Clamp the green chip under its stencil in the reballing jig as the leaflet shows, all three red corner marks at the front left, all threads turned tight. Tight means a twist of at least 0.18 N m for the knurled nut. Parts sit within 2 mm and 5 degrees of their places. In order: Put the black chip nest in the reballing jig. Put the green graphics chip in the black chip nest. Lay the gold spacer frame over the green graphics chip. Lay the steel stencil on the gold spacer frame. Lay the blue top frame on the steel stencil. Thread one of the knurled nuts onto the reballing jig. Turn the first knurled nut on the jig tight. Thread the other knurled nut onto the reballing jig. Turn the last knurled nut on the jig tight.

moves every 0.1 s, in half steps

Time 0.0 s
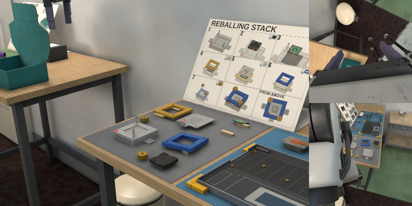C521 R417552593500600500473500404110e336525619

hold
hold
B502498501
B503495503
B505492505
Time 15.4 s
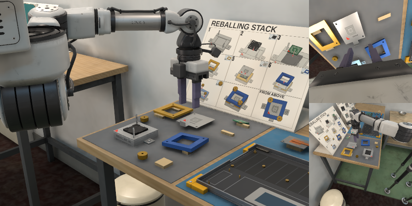C521 R521600512498600494557496418046e432538492

R600500517498510499500e605510508
R601500517498510499500e606512502
R601500519498510499500e609514495
R599504519497508501500e613516485
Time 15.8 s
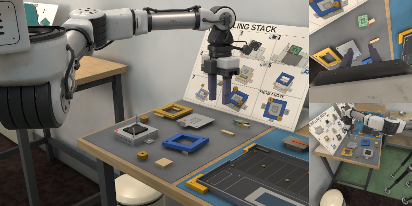C521 R543600516498600492551494414046e456541493

R595512517498508499500e609520479
R582522516498508499500e598524475
R550538511e562526483
R520546504501502498500
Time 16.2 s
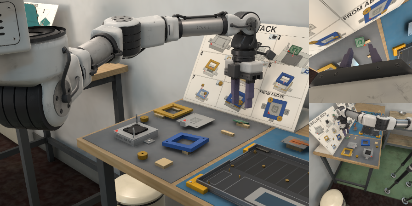C521 R558606518497599490547492412046e477546488

R503530503
R499510502
hold
hold
R502518501
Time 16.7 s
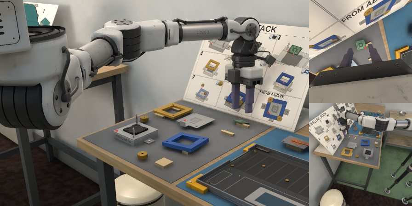C521 R558609518498599490547492412046e477548489

R503534499500498500500
R503536497
R501528498
R499522497
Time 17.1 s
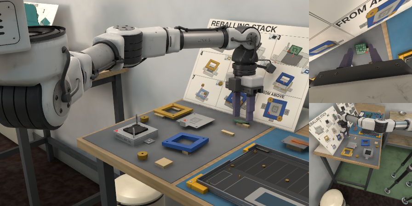C521 R559615518498599490548492412046e477552488

R499518497
hold
R500504500
R500504500502500501500
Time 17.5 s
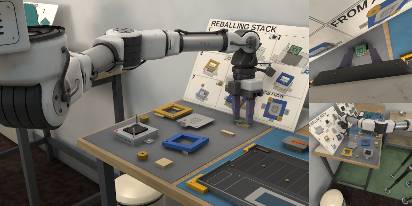C521 R559617518498599490548492412046e477553489

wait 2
R500504500500500500460
R500504500500500500460
R500504500500500500460
hold
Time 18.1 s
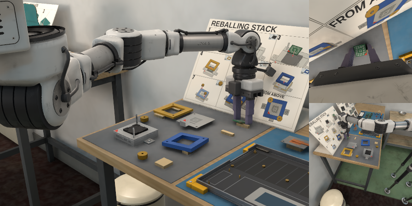C521 R559617517498600490548492412035e477553489

R498506506502500501465
hold
R499506502500500500500
hold
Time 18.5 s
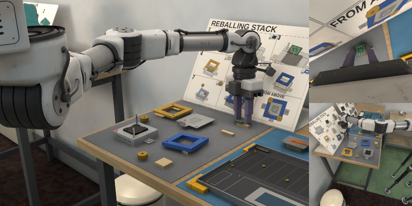C521 R559617518498600490548492412034e477553489

hold
R499484502e500486500
R499462502e500474500
R500446500e498470499
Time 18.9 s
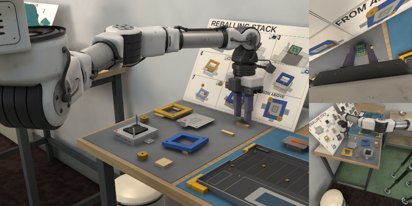C521 R559613518498600491548493412034e477550489

R494444498500502500500e491470501
R476446496499512497500
R451454492498524495500
R425472487497536492500
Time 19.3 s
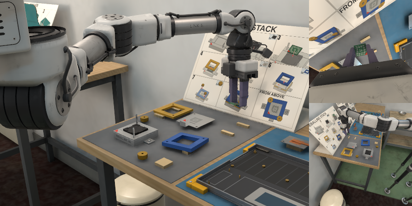C521 R553602517499600491539492408034e469544491

R409490483496544489500e390492522
R401498481494548489500
R399500483496548489500
R399500483497548488500e389510500
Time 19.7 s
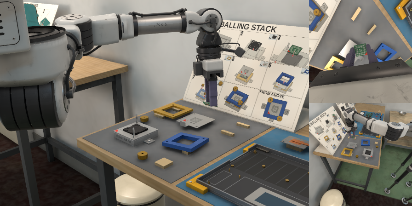C521 R532601513504599489505488401034e444544494

R401500481498548488500e390510492
R401500481498548488500e393514485
R401500481498550488500e392520478
R399500483499550487500e397520471
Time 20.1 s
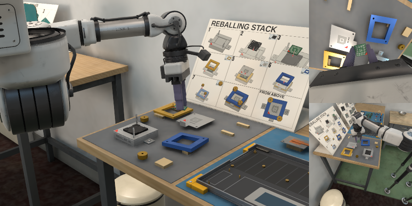C521 R511601509508599486468490406034e420547491

R400498483499548487500e398520465
R399502483501548487500e399528457
R403504482501546487500e407526453
R419520485500538489500e425530457
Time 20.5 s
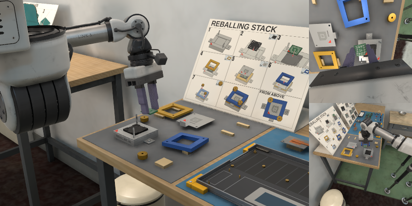C521 R489601505513598484436496423034e398553482

R441532490501528492500
R468546493502516496500
R490544498
R500530500
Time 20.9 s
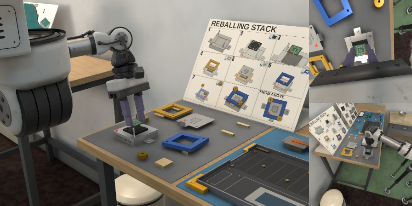C521 R480609504514597483426499433034e390559476

R500510500500500500500
R500500500
hold
hold
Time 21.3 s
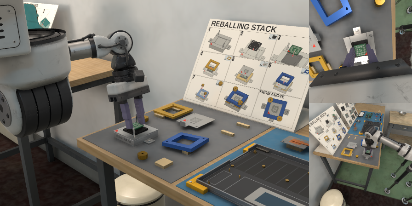C521 R480611504514597483426499433034e390560476

R500504500
R500508500
R499508502
R499506502
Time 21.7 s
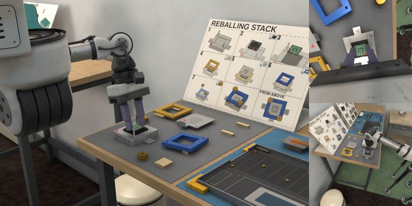C521 R480612504514597483426499433034e390561476

R503504499
R503502497
R502500501
R500502504
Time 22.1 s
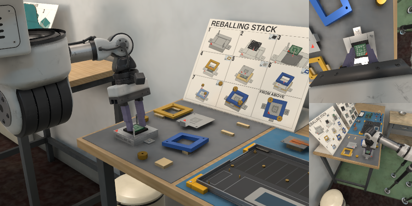C521 R481612504514597483426499433034e391561476

R498502504
R495502502
R496502498
R498502495
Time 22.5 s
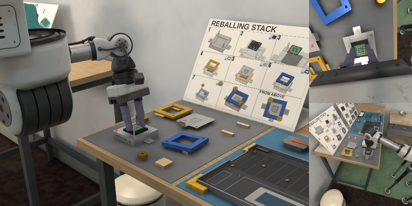C521 R480612504515597483426499433034e390561476

R499502497
R502502501
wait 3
R500502500500500500510
R500502500500500500507
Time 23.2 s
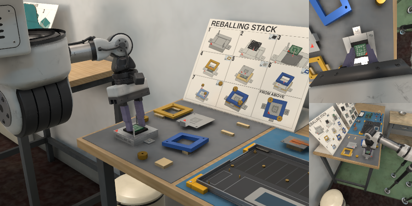C521 R480613504514597483426499433034e390561476

hold
hold
hold
hold
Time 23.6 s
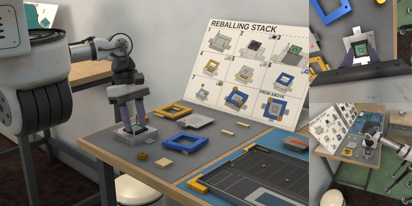C521 R480613504515597483426499433041e390561476

hold
hold
R500478500
R503454503499498502500
R510442513498488504500e514460513
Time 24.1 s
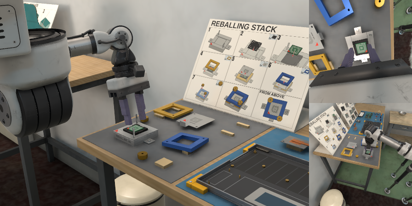C521 R481606504514598483427499431041e391559477

R520446528499470508500
R536466553498442514500
R551488574500420520540e571460542
R558500584502410520540e584462543
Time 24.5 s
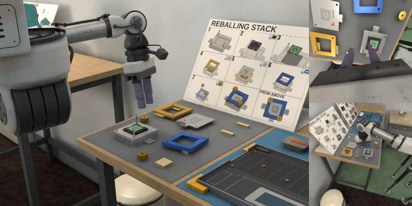C521 R490600517510599488467492406041e401550483

R558502584503406519540e586466537
R557502585504404517540e589470532
R559502586506406516540e593474527
R558510584509408515540
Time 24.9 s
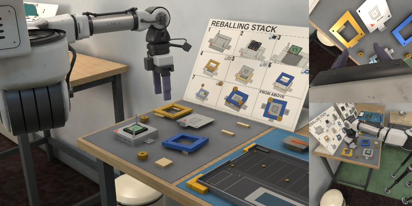C521 R502600536503600495538494408082e421543491

R553520575510416511529
R533534549508446506500
R512546523504476502500
R501534507502492501500
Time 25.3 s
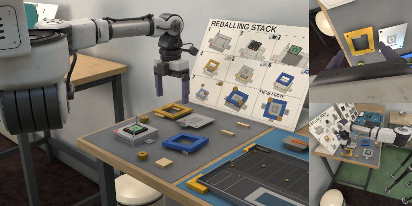C521 R508607544500600499567499426104e434546494

hold
hold
hold
R502520501e502504501
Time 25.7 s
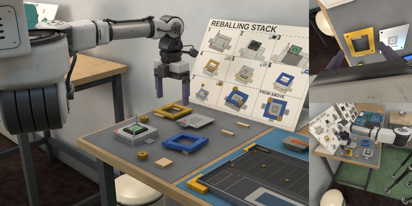C521 R508608545500600500568500426104e434547494

R503538499501502498500e501512503
R503540497
R501532498
R500516500
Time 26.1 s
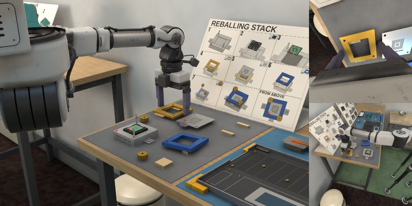C521 R509616544501600500567499426104e434550494

R500506500
R500500500
R500500500500500500460
R500498500500500500460
R500498500500500500460
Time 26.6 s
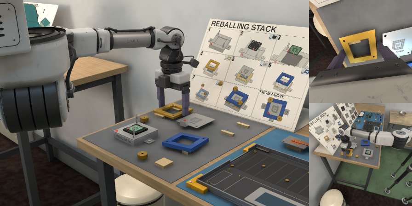C521 R509616544501600500567500426090e434550494

R500500500500500500460
R500500500500500500490
R500500500500500500490
R500500500500500500490
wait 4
R500478500
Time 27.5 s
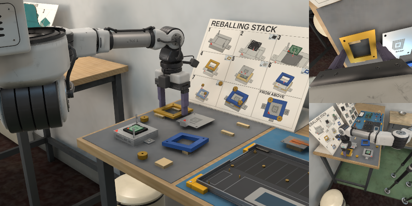C521 R509616544501600500567499426089e434550494

R500454500
R496440498e495464496
R491442490
R475452467
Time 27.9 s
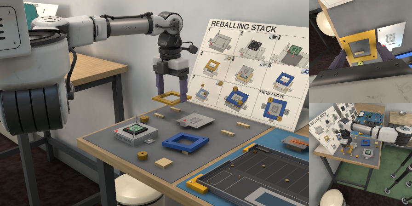C521 R508604542501600500567500426089e433544493

R457466442
R444482424e415480479
R437492414e410484472
R436500411e412486467
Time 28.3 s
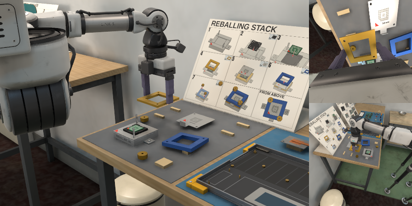C521 R495600526501600501567500426089e415539489

R435502413e418488463
R435498413e422490460
R439502415496500500500e426496459
R455518437e445506470
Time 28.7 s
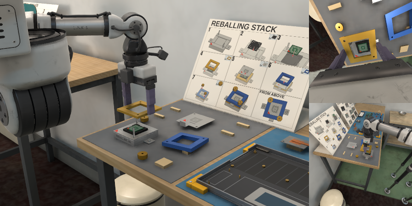C521 R482601508500600500567500426089e398537480

R475530463e472510484
R489524484
hold
hold
hold
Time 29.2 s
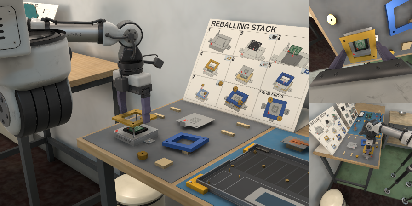C521 R480605504500600499567499426089e394539478

R500508500
R500516500
R500524500
R500528500
